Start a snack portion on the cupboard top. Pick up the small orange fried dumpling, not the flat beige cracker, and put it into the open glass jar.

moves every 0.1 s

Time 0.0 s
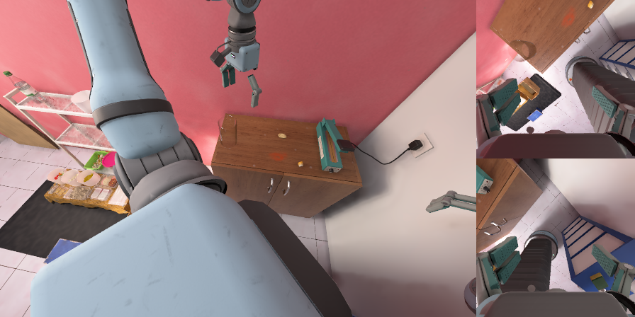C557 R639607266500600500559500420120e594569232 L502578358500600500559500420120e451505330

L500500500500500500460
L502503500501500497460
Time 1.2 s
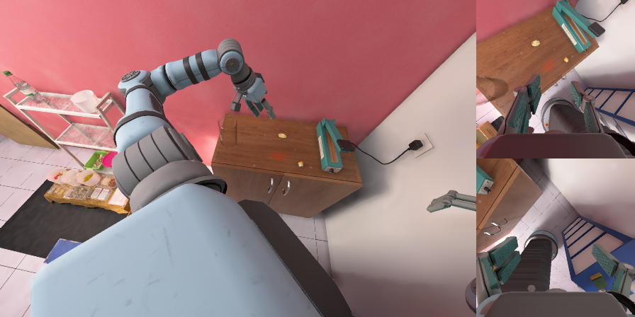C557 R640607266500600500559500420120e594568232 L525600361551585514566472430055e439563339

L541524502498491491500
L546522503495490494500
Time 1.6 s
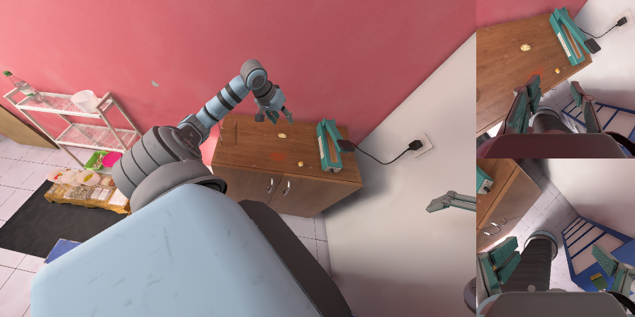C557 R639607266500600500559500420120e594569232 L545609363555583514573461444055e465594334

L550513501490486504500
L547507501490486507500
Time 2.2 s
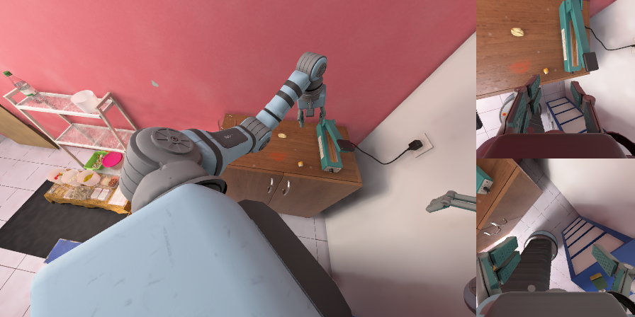C557 R639607266500600500559500420120e593569232 L573610364535593507592467477055e511588325

L530486494496488513500
L526485492498490513500
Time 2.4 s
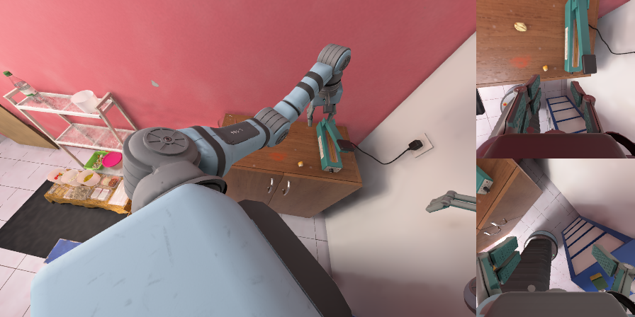C557 R639607266500600500559500420120e593569232 L579607363525597506596476486055e521578323

L520485491500492511500
L514488492501494508500
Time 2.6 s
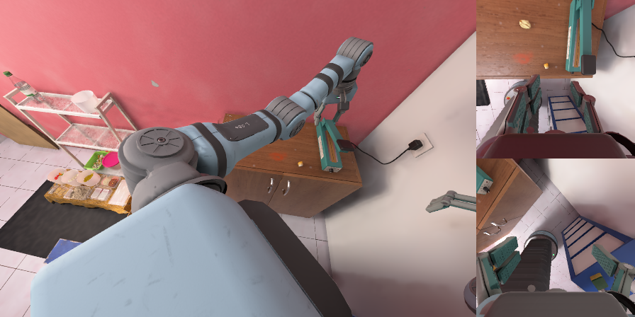C557 R639607266500600500559500420120e593568233 L583604361517598507598484491055e528568321

L509491494502496506500
L505495497
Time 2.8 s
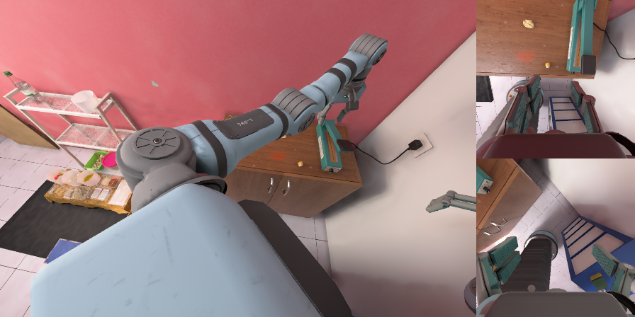C557 R639607266500600500559500420120e593568233 L585603360513599509599488493055e531562320

L502498499
L501499500500500500500
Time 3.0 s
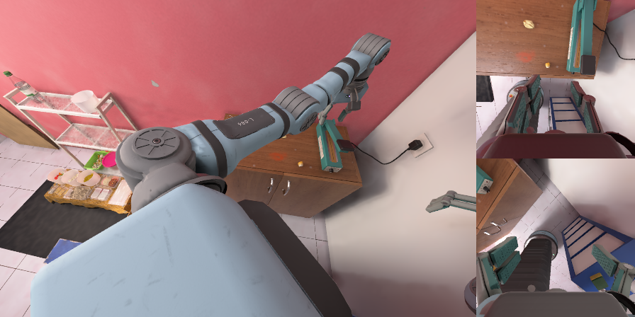C557 R639607266500600500559500420120e593568233 L585603359513599509599488493055e532561319

hold
hold
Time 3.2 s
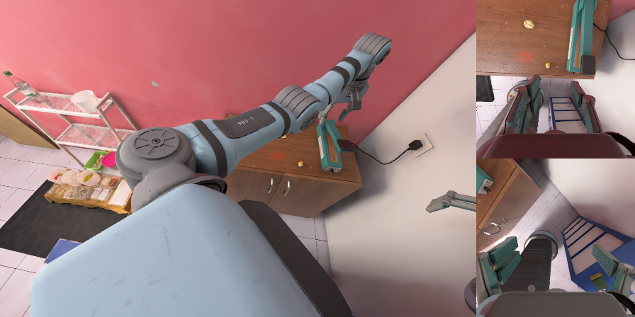C557 R639607266500600500559500420120e594568232 L585602359512599509599488493055e532560319

hold
hold
R500502499 L500502500
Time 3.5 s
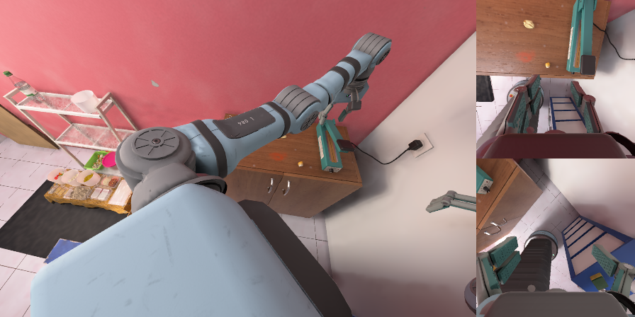C557 R639607266500600500559500420120e593568233 L586603359513599509599488493055e532560319

R500506500e500507500 L500507500e500507500
R500511500e500512500 L499511500e500513500
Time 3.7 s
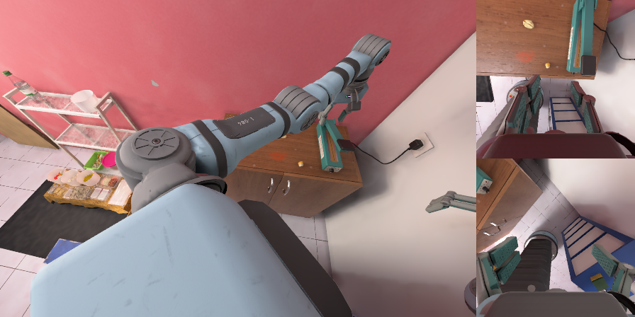C557 R640607266500600500559500420120e594568233 L586603359513599509599488493055e532559319

R499516500e500517500 L499516500e500518500
R500517500e500518500 L500517500e500518500
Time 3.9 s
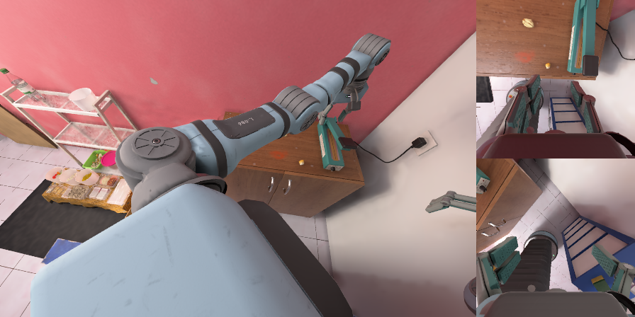C557 R639608266500600500559500420120e594568232 L585603360513599509599488493055e532560319

R500523500e500522500 L500523500e500522499
R500526500e500525500 L500526500e500524499
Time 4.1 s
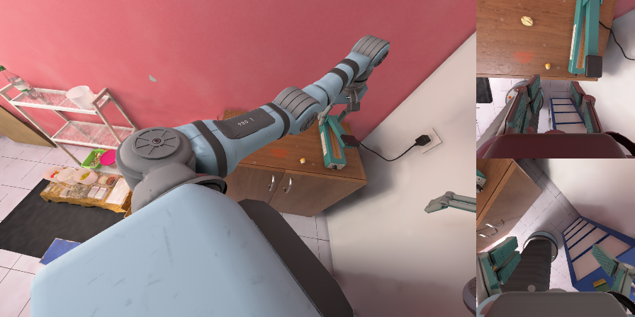C557 R640608266500600500559500420120e593568232 L585604360513599509599488493055e532560319

R500527500e499526500 L500526500e500525499
R500524500e500525500 L500524500e500525499
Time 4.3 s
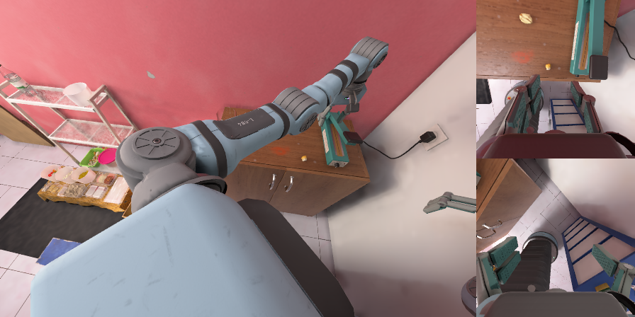C557 R639609266500600500559500420120e593568232 L585604359512599509599488493055e531560319

R500521500e500522500 L500521500e500522500
R499521500e500522500 L500521499e500522500
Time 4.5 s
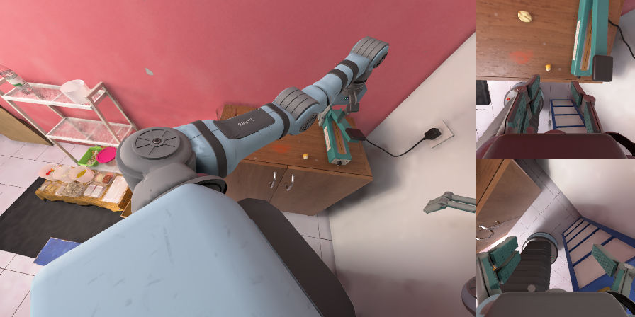C557 R639609266500600500559500420120e593568232 L585604359512599509599488493055e531560319

R499521500e500522500 L500521500e500522500
R500522500e500522500 L500522500e500522500
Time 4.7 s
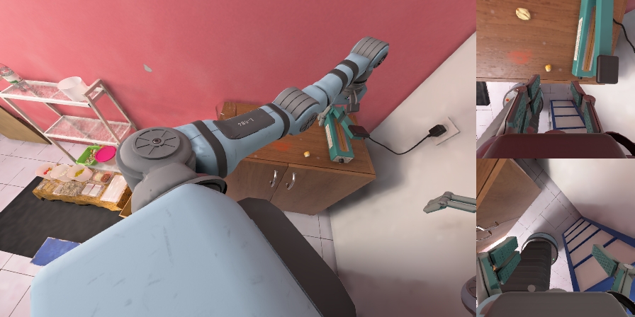C557 R639609266500600500559500420120e593568232 L586604360513599509599488493055e532560319

R500522499e500522500 L500522500e500522500
R500520499e500521500 L500520500e500521500
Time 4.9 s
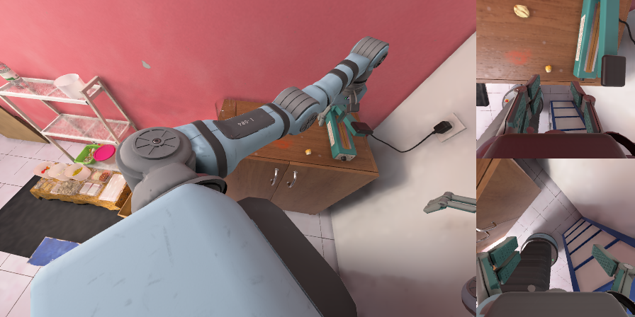C557 R639609266500600500559500420120e593568232 L585604359513599509599488493055e532560319

R500521500e500521500 L500520500e500522500
R499522500e500522500 L499522500e500523500
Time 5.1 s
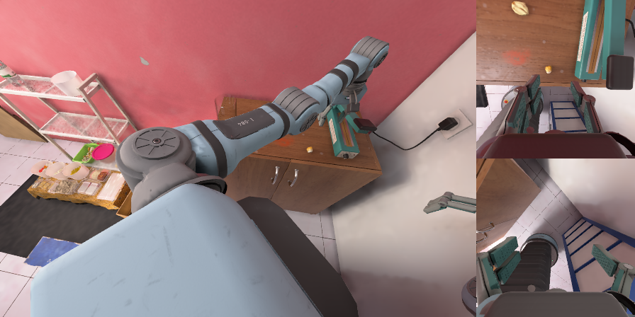C557 R639609266500600500559500420120e593568232 L586604360513599509599488493055e532560319

R499520500e500521500 L499520500e500521500
R500519500e500520500 L500519500e500520500
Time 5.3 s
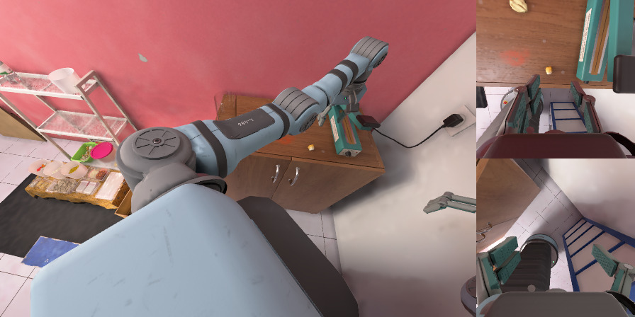C557 R639609266500600500559500420120e593568232 L585604360513599509599488493055e531560319

R500522500e500522500 L500522499e500522499
R500522500e500522500 L500523499e500523499
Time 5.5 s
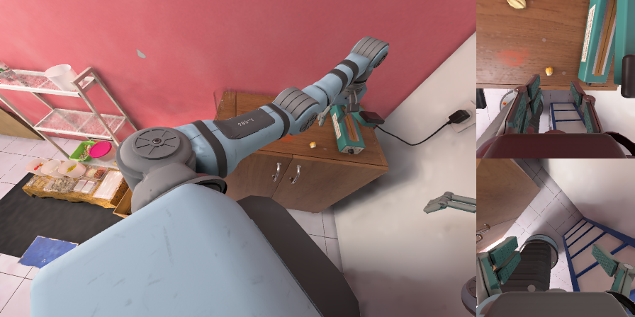C557 R639609266500600500559500420120e593568232 L585604359513599509599488493055e532560319

R500521500e500522500 L500521500e500521500
R500521500e500522500 L500520500e500521500
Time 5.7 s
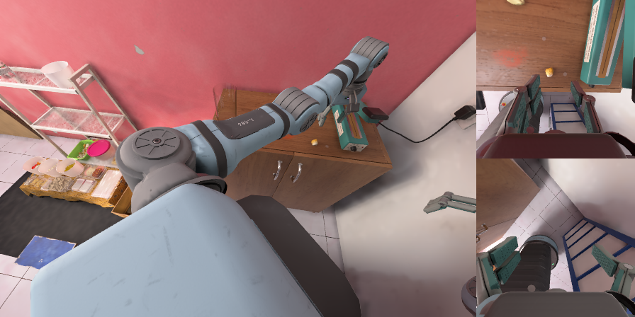C557 R639609266500600500559500420120e593568232 L585604359513599509599488493055e532560319

R500522500e500522500 L500522500e500522500
R500522500e500522500 L500523500e500523500
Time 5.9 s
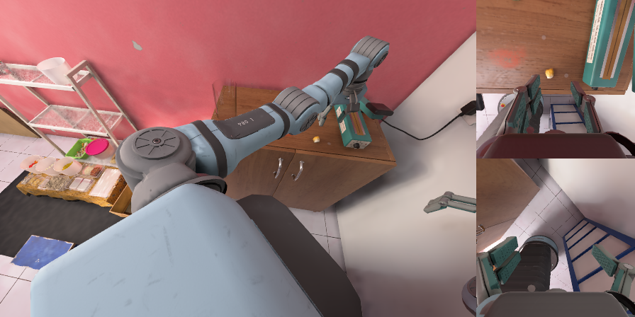C557 R639609266500600500559500420120e593568232 L586604359512599509599488493055e532560319

R500521500e500522500 L500522500e500522500
R500522499e500523500 L500521500e500522500
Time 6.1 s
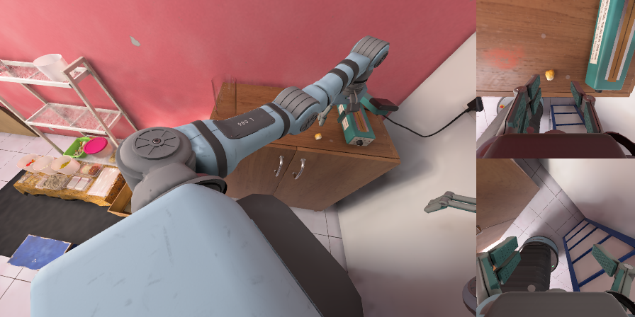C557 R639608266500600500559500420120e593568232 L586604359513599509599488493055e532560319

R499522499e500523500 L499522500e500523500
R499520500e500521500 L499520500e500521500
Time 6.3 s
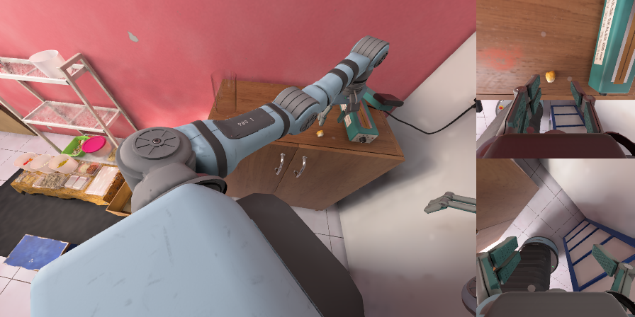C557 R639608266500600500559500420120e593568232 L585604360513599509599488493055e532560319

R500517500e500518501 L500516500e501518500
R500512500e501514501 L500511500e501514500
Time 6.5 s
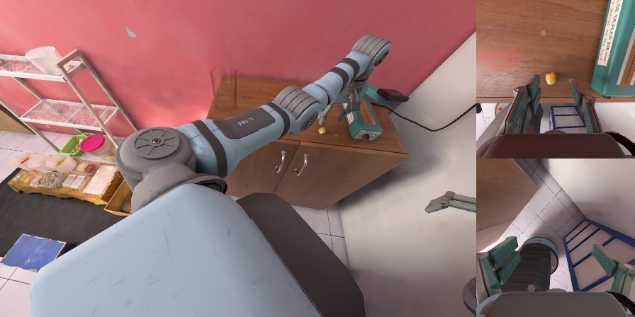C557 R639608266500600500559500420120e593568232 L585603360513599509599488493055e532559319

R500507500 L500508499
R500502500
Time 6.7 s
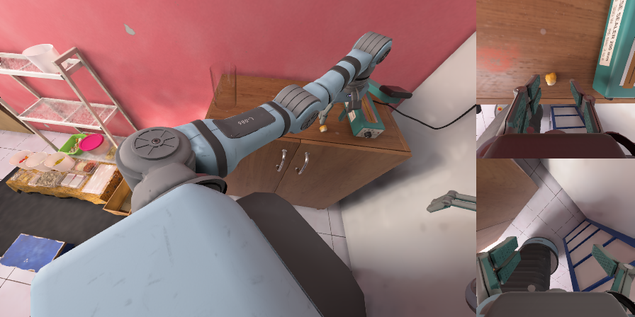C557 R639607266500600500559500420120e593568232 L585602359513599509599488493055e532560319

hold
hold
hold
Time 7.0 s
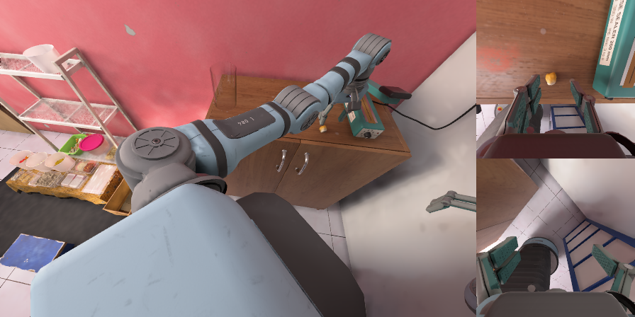C557 R639607266500600500559500420120e594569232 L586603359513599509599488493055e532560319

L498510500500500501490
L496519500
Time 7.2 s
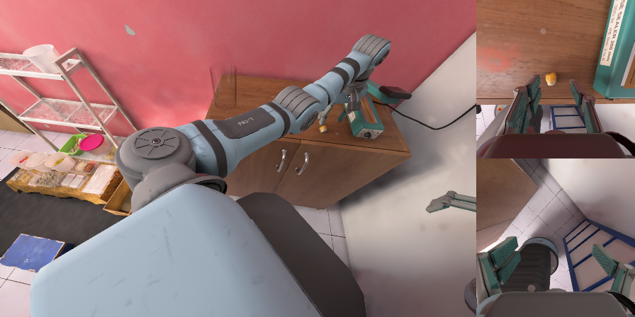C557 R639607266500600500559500420120e594569232 L585604359512599509599489493054e532561319

L497522500500500501500
L498520500
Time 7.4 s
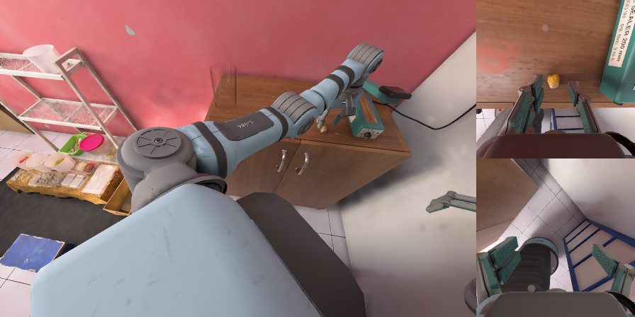C557 R639607266500600500559500420120e594569232 L584609359511599509599489493045e531564319

L499517500
L499513500
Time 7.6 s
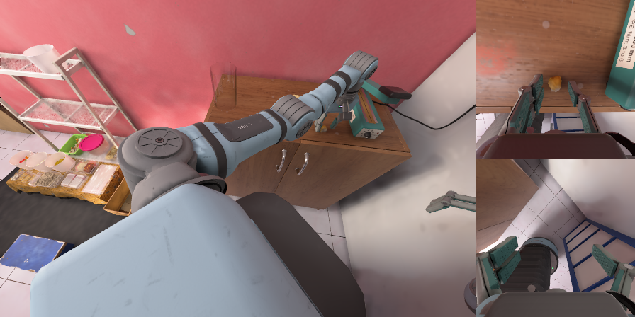C557 R639607266500600500559500420120e594569232 L584613359511599509599490493045e531566319

L500507500
hold
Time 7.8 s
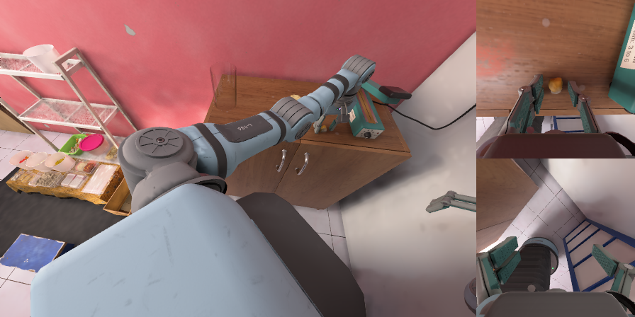C557 R639607266500600500559500420120e594569232 L584615359511599509599490493045e530567319

hold
L500500500500500500479
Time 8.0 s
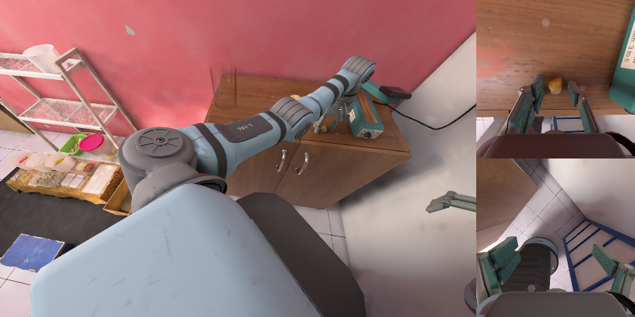C557 R639607266500600500559500420120e594569232 L584615359511599509599490493045e531567318

hold
hold
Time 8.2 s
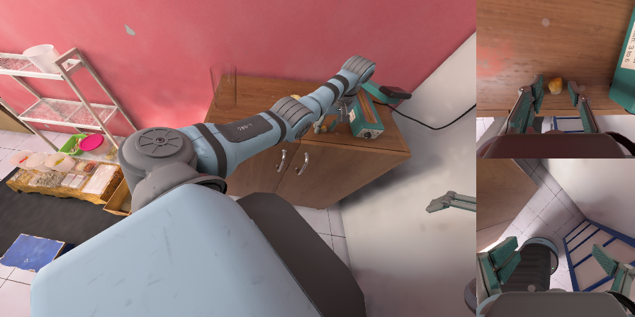C557 R639607266500600500559500420120e594569232 L584615359511599509599490493045e531567319

hold
hold
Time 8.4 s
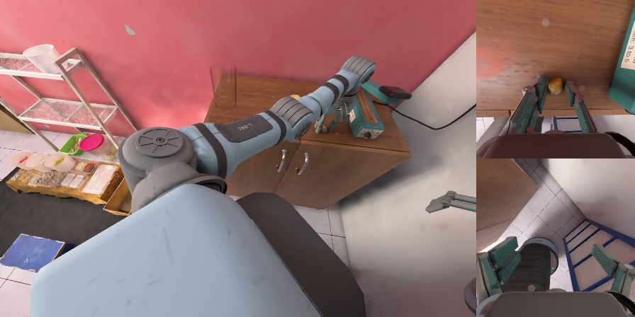C557 R639607266500600500559500420120e594569232 L584615359511599509599490493028e531567319

hold
hold
hold
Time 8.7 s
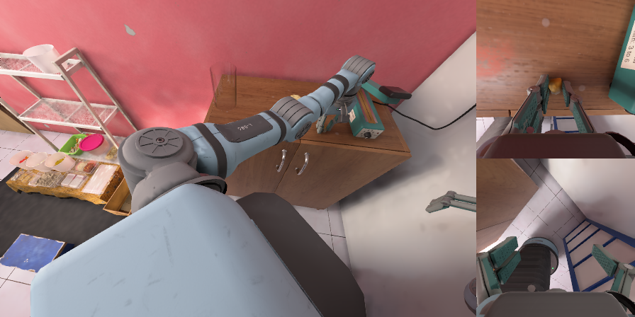C557 R639607266500600500559500420120e594569232 L584615359511599509599490493024e531567319

R500499500 L500499499
R500495500e500496500 L500495499e500495500
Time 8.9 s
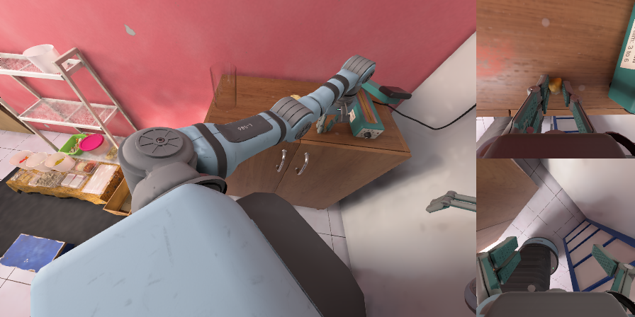C557 R639607266500600500559500420120e594569232 L584614359511599509599490493024e531567318

R500489500e500490500 L500490500e500488501
R499484500e500484500 L499484500e500483501
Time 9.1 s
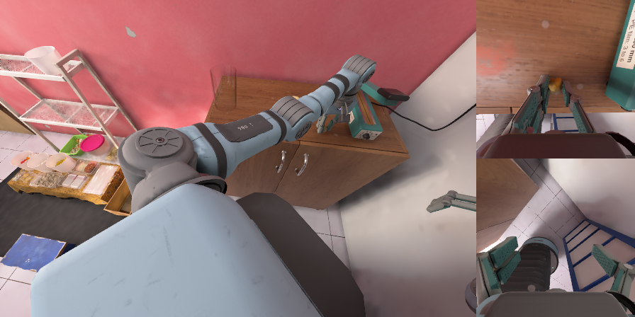C557 R639607266500600500559500420120e593569232 L584614359511599509599490493024e531567318

R499480500e500480500 L499479500e500479500
R500476500e500477500 L500475500e500476500
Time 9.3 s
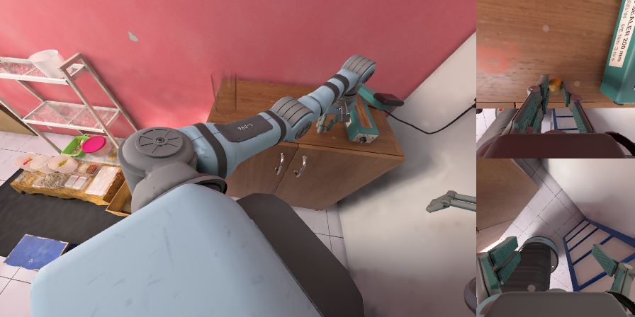C557 R639607266500600500559500420120e594570232 L584614359511599509599490493024e531568319

R500473500e501476500 L500473500e501476501
R500476499e501479500 L500477499e500479500
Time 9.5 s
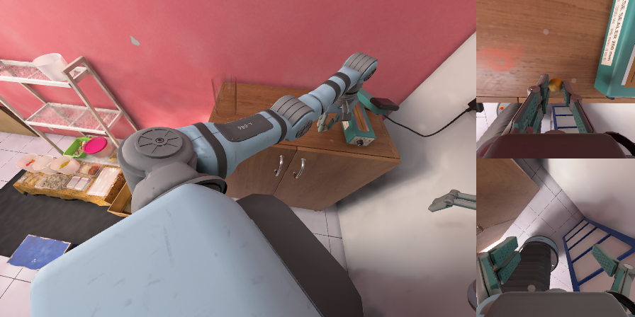C557 R639605266500600500559500420120e594569233 L584612359511599509599490493024e531567319

R500480500e500480500 L500480499e500479500
R500479500e500478500 L500478500e500478500
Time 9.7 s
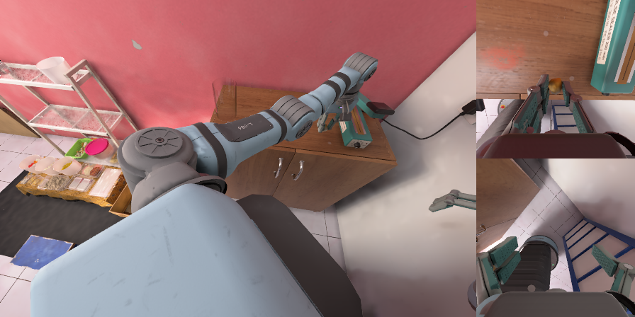C557 R639605266500600500559500420120e594569233 L584613359511599509599490493024e531567319

R499479500e500479500 L499479500e500478501
R499478500e500479500 L499478500e500478501
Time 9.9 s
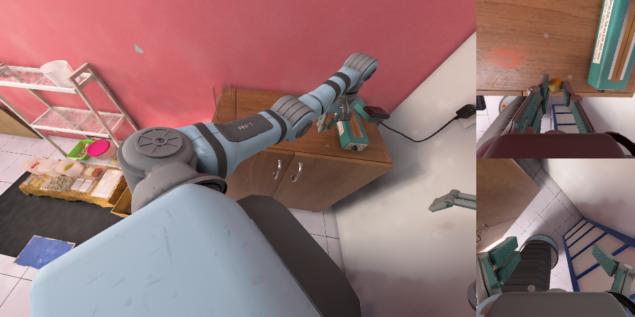C557 R639605266500600500559500420120e594569233 L584613359511599509599490493024e531567319

R500478500e500478500 L500477500e500477500
R500479499e500479500 L500478500e500478500
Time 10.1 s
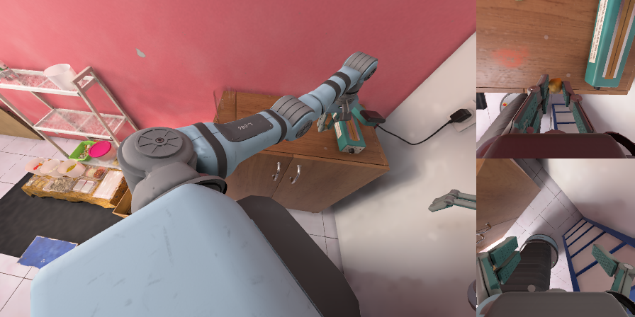C557 R639605266500600500559500420120e594569233 L584612359511599509599490493024e531567319

R500479499e500479500 L500479500e500478500
R500478500e500478500 L500478500e500477500
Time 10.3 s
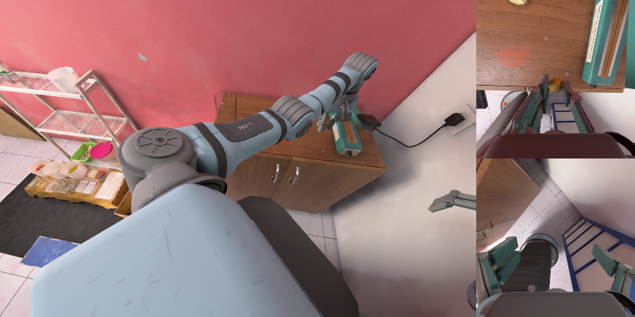C557 R639605266500600500559500420120e594569233 L584613359511599509599490493024e531567319

R500478500e500478500 L500479500e500478500
R500479500e500479500 L499479499e500479500
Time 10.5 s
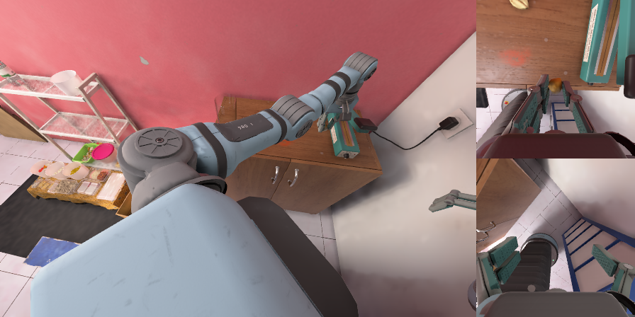C557 R639605266500600500559500420120e594569233 L584613359511599509599490493024e531567319

R500479500e500479500 L499479499e500479500
R500477500e500477500 L500477500e500476500
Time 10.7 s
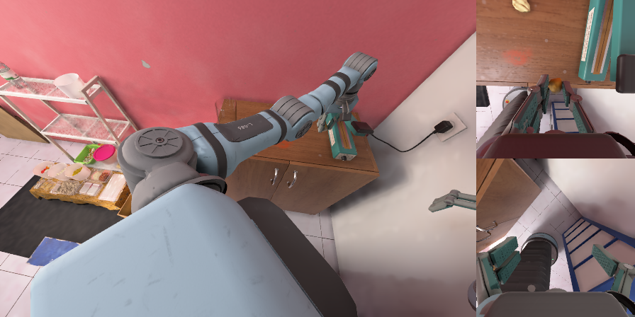C557 R640605266500600500559500420120e594569233 L584613359511599509599490493024e531568319

R499478500e500479500 L500479500e500477500
R499482500e499481500 L500481500e500479500
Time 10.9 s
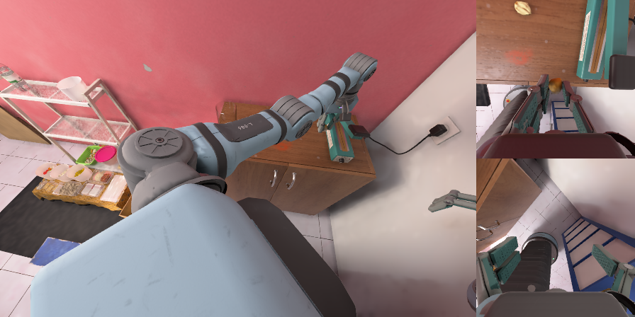C557 R639606266500600500559500420120e594569233 L584613359511599509599490493024e531567319

R500487500e499484500 L499486500e499483500
R500492500 L499493500
